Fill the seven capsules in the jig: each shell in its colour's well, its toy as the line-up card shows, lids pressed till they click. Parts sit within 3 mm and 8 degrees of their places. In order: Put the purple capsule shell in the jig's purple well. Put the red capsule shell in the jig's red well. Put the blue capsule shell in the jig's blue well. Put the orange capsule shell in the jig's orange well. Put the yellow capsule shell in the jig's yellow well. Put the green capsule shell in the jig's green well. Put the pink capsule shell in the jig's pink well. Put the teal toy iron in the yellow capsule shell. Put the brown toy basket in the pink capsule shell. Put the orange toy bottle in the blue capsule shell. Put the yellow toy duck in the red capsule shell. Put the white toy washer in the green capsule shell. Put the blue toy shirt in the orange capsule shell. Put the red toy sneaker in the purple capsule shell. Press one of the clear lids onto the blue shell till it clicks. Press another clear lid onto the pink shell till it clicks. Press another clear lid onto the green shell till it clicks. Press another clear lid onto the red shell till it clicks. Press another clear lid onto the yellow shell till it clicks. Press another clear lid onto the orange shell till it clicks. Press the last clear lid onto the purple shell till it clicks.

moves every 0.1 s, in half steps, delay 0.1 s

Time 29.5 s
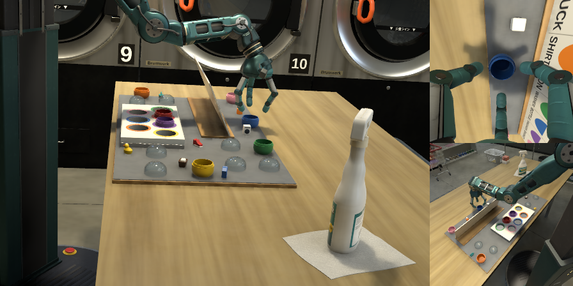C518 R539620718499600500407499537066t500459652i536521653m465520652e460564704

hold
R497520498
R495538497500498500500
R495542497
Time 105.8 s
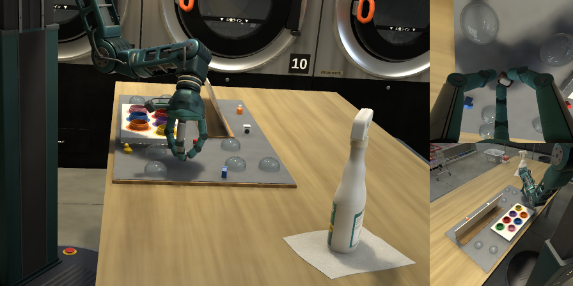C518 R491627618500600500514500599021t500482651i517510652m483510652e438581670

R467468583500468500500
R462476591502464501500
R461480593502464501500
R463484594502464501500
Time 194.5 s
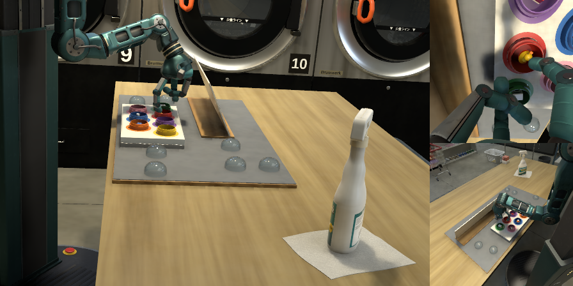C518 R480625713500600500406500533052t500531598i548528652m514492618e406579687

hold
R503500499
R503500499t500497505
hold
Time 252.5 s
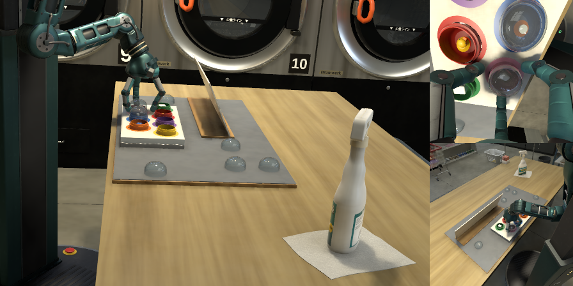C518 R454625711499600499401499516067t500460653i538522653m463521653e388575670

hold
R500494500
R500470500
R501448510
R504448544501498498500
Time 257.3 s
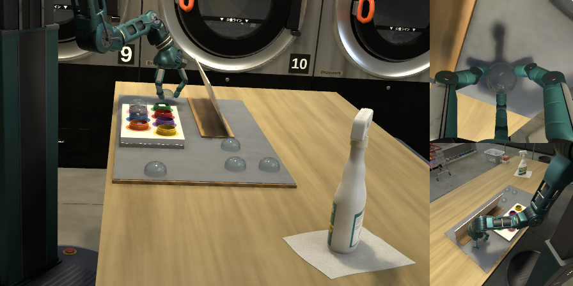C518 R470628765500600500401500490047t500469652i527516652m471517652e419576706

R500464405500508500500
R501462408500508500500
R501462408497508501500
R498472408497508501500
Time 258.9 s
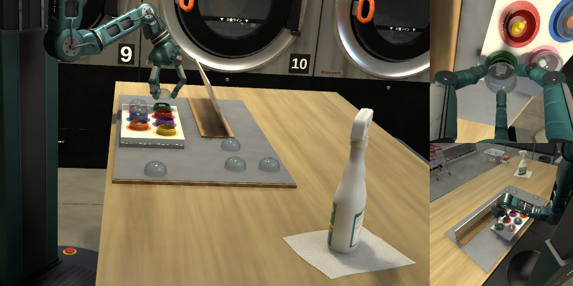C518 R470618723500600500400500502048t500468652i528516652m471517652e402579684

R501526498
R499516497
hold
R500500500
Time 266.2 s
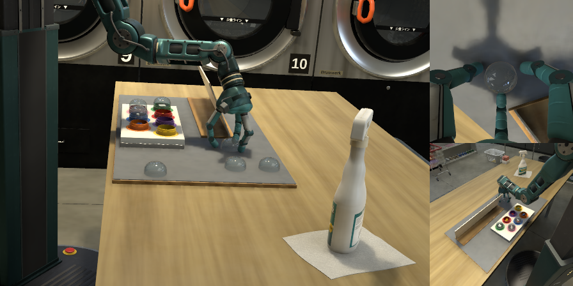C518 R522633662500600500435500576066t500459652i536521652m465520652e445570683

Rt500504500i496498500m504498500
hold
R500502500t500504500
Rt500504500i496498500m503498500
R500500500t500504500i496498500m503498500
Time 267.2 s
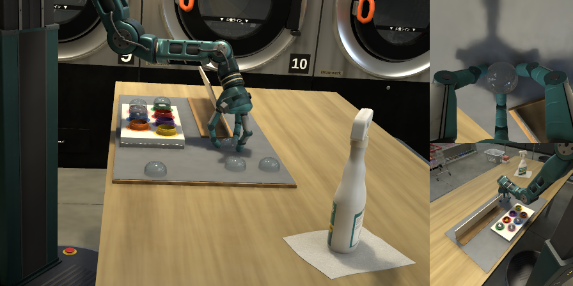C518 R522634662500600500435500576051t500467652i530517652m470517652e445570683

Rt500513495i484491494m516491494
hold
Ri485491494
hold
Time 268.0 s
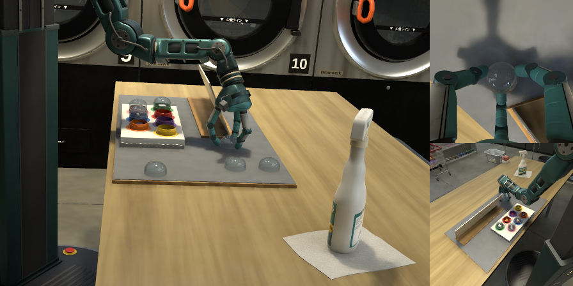C518 R521632661500600500434500575047t500469652i528516652m472516652e443571683

R407464492500470500500
R401460514500466500500
R409460539500466500500
R419464562501466503500
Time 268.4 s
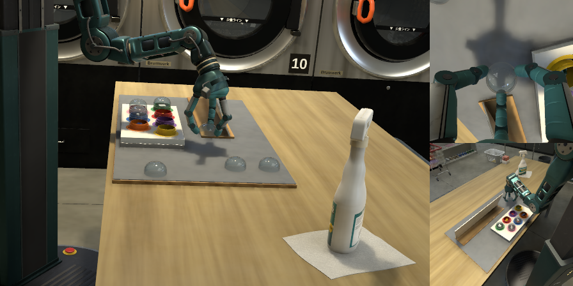C518 R503623660501600500420501560047t500469652i528516651m472516652e425577684

R430470575501464503500
R439476583502462501500
R445482588502462501500
R450490592502464501500
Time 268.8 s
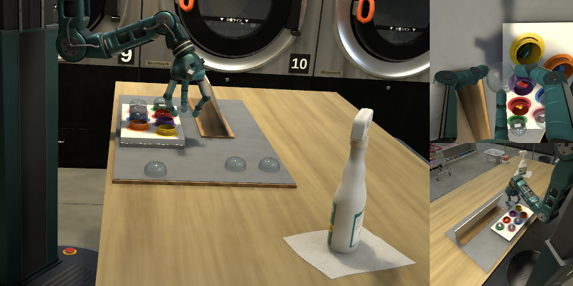C518 R487616675501600500407501537047t500469652i528516651m472516652e408579688

R454498589502464501500
R457504588502464501500
R461510577502466501500
R466516561502472501500
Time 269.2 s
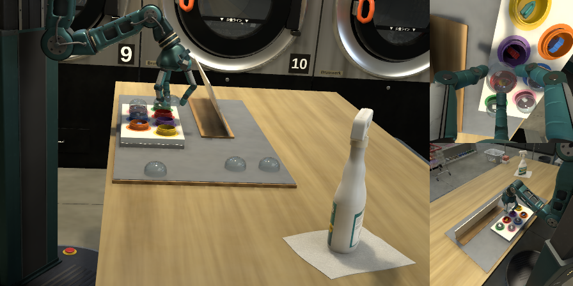C518 R478614692500600500401500513047t500469652i528516651m472516652e398578686

R477514540502480501500
R490508517
R498502503
hold
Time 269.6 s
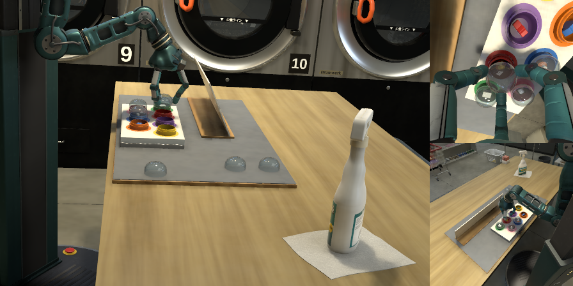C518 R472617703500600500400500495047t500469652i528516651m472516652e394578683

hold
R500514500
R502528501
R502532501
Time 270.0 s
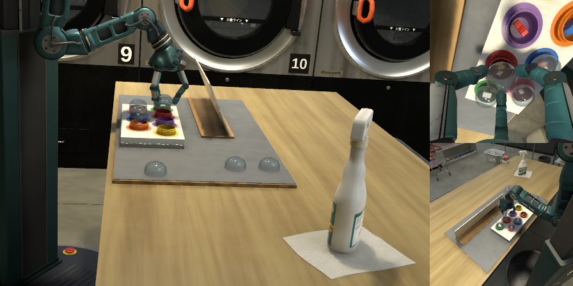C518 R472617703500600500400500495047t500469652i528516651m472516652e393577683

R499528502
R499518502
hold
hold
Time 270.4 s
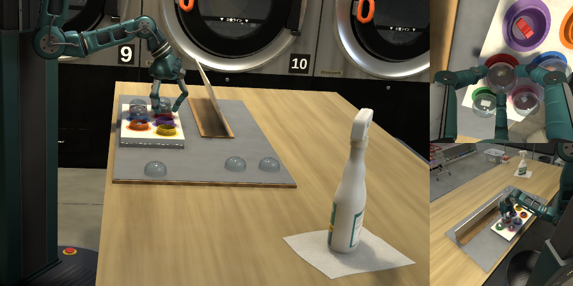C518 R472623703500600500400500495047t500469651i528516651m472516651e392577683

R500506500t500514495i482491493m518490492
R500510500t500521492i474486488m526485487
R501510498t500522491i472485486m527484486
R500512500i472485486
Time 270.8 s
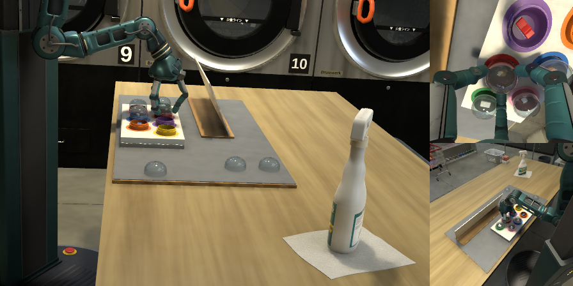C518 R472624703500600500400500495047t500468652i528516651m473516651e392577683

R498514499
R498518499
R500522500
R498522499
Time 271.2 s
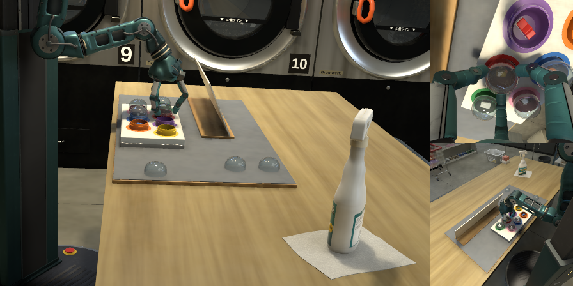C518 R472625703501600501400501495047t500468651i528516651m473516651e392577683

hold
hold
R500510500
R498502499
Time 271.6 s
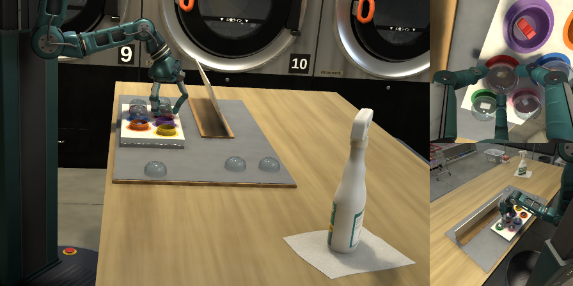C518 R472625703501600500400501495047t500468651i528516651m473516651e392577683

R500496500
R500490500
R500490500
hold
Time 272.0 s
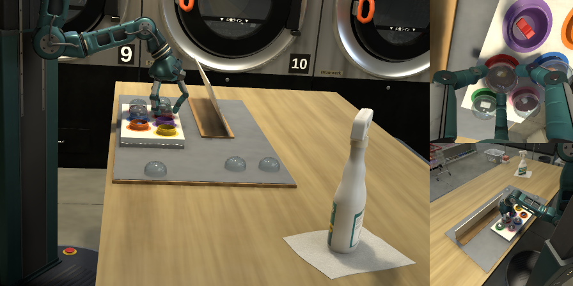C518 R472624703500600500400500495047t500468651i528516651m473516651e392577683

hold
R500498500
R500500500
R499504497
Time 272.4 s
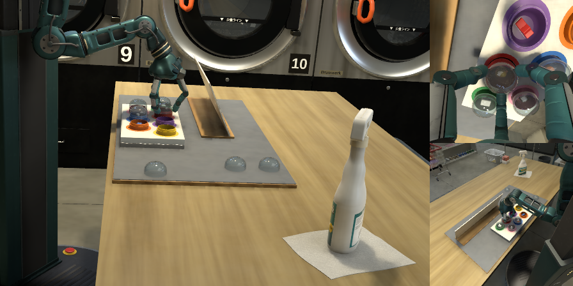C518 R472623703500600500400500495047t500468651i528516651m473516651e392577683

R499508497
R499506497
hold
hold
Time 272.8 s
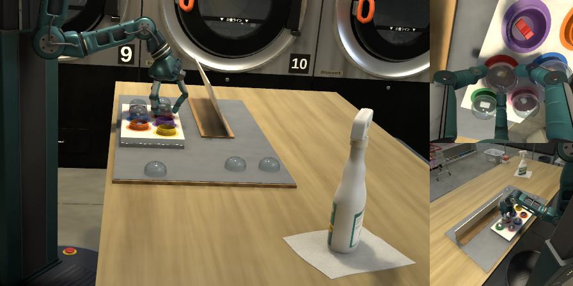C518 R472624703500600500400500495047t500468651i528516651m473516651e392577683

hold
Rt500511497i485491495m514492495
Rt500501500i499500500m501500500
Rt500499500i501500500m499500500
Rt500499500i501501500m499501500
Rt500498500i501501500m499501500
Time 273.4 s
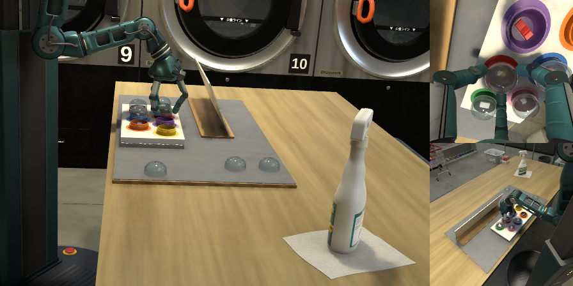C518 R472624703500600500400500495052t500466652i530517652m471517652e392577683

Rt500498500i502501500m499501500
Rt500494500i505503500m495503500
hold
hold
Ri501501501m497501501
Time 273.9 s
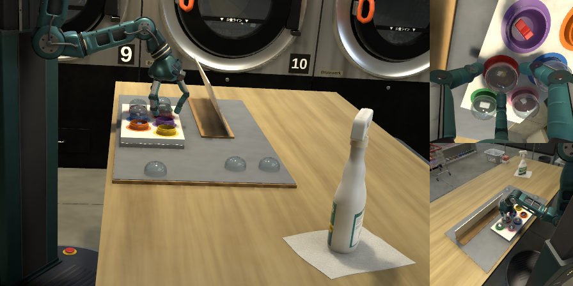C518 R472624703500600500400500495063t500460652i535520652m466519652e392577683

R500486500
R501460498500502500500
R508448486500510500500t500499500
R517456464500524500500
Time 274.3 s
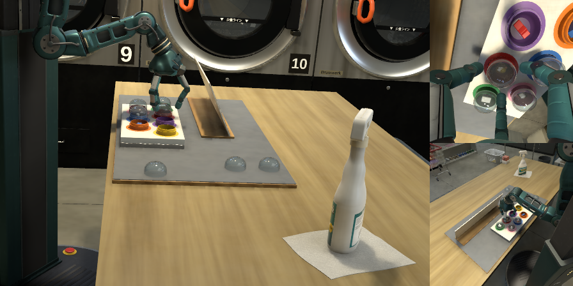C518 R472619702500600500400500496065t500459652i536521653m464521653e393577683

R525472445500534500500
R531484437499536502500
R535494433499536502500
R538500432498538499500
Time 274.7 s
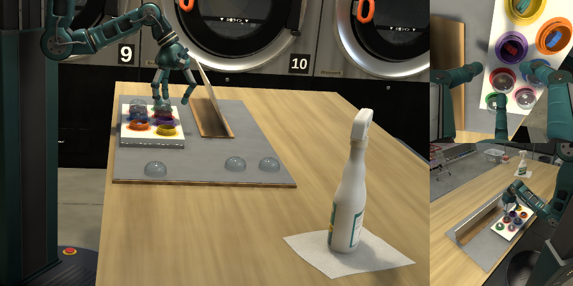C518 R478613691500600501402499521066t500459652i536521653m464521653e398578686

R542504429498538499500
R543508428498536499500
R547510425497536501500
R549512425497536501500
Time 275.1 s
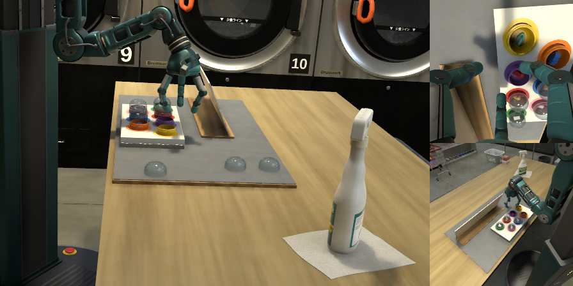C518 R485614677500600501410500544066t500459652i536521653m464521653e407579688

R551512421498536499500
R555514419500536500500
R560516415500536500500
R563518414498534499500
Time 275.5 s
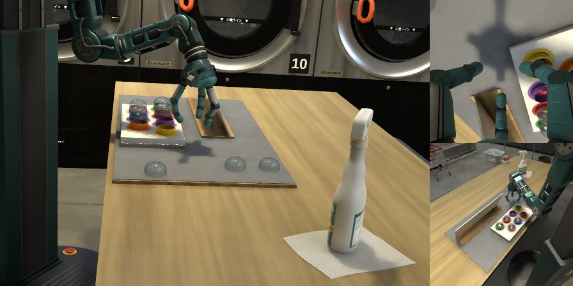C518 R496617660499600501425499566066t500459652i536521653m464521653e421578685

R564518415498532499500
R566516416498530499500
R568514417498528499500
R568512417498524499500
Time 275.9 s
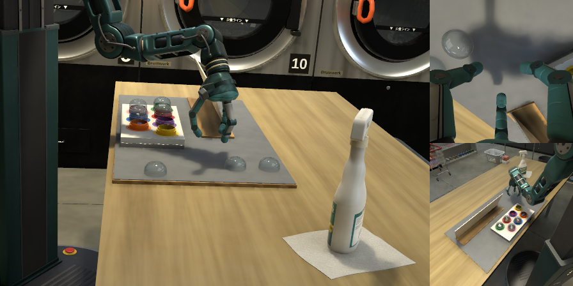C518 R510621642499600501444499583066t500459652i536521653m464521653e439572677

R562510427498520499500
R548508442498514499500
R530504462498508499500
hold
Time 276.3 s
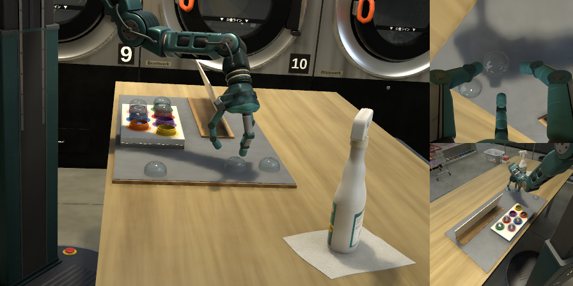C518 R523623626499600501457499590066t500459652i536521653m464521653e455562667

hold
hold
R502500501
hold
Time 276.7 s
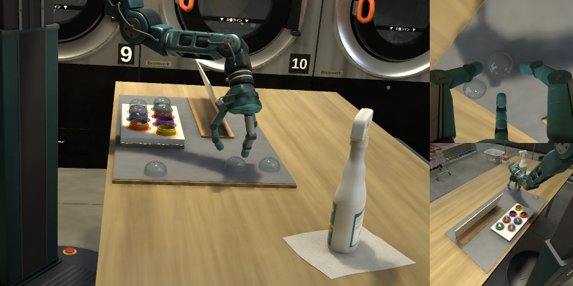C518 R524623624500600500458500591066t500459652i536521653m464521653e457560666

hold
R499520497
R498540496
R499548497
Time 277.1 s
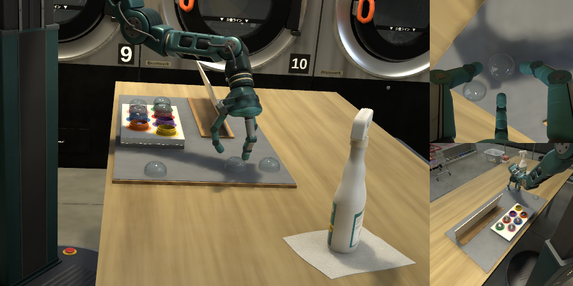C518 R524626623500600500458499591066t500459652i536521653m464521653e457560666

R501542498
R500526500
hold
hold
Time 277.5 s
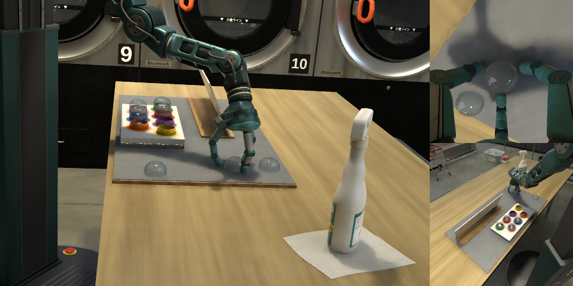C518 R524634623500600500458499591066t500459652i536521653m464521653e459558665

hold
Rt500502501i497498500m503499500
Rt500504501i495497500m504497500
Rt500504500
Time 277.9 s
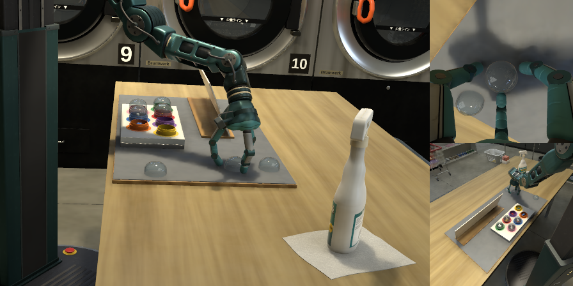C518 R524633623500600500458500591063t500460652i534520653m465520653e459558665

Rt500506500i495497500m504497500
R500500500t500506500i495497500m504497500
Rt500505500i495497500m504497500
Rt500500499i499500500m504497500
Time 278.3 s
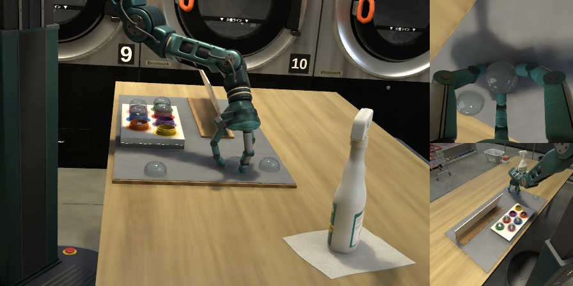C518 R524633623500600500458500591052t500466653i529517653m470517653e459558665

Rt500503499i496498499m503498499
Rt500507498i492495497m507496498
Rt500511497i487493495m511494496
hold
hold
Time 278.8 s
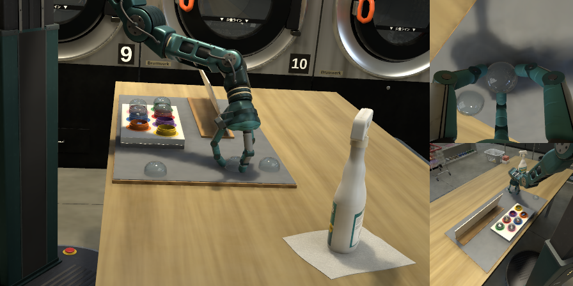C518 R524633623500600500458500591049t500467652i528516653m472516653e459558665

R499498502
R492482505
R482466515500498500500
R457462537500494500500
R434466556500492500500
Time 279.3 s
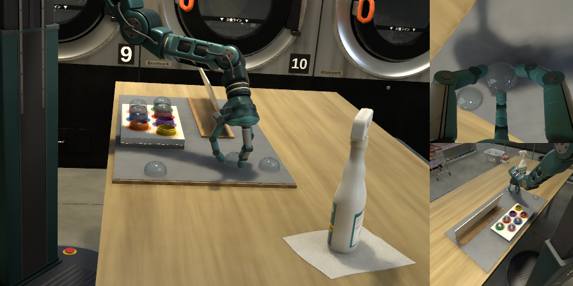C518 R523631624500600500458500591048t500467652i528516652m472516652e455561667

R422470565500490500500
R421470567500490500500
R422470565501490503500
R423472564501490503500
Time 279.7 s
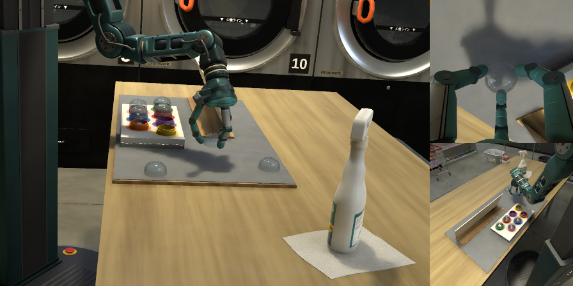C518 R510623636501600500452501588048t500467652i528516652m472516652e437573677

R422474565502490501500
R421478567502490501500
R421484567501490503500
R425492565501490503500
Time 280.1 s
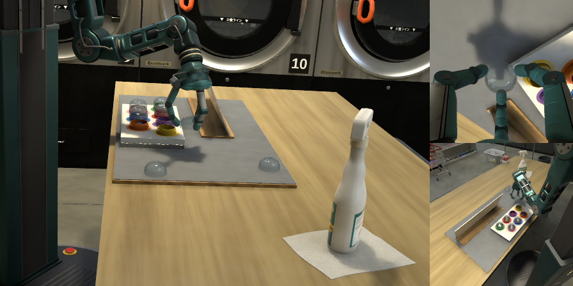C518 R493617650501600500446501584048t500468652i528516652m472516652e420578684

R439502552502492501500
R458510536502494501500
R478508517
hold
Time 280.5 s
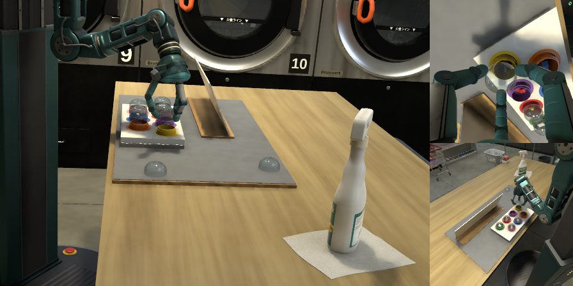C518 R478616663500600500440501580048t500468652i528516652m472516652e405579688

hold
hold
hold
R501514503
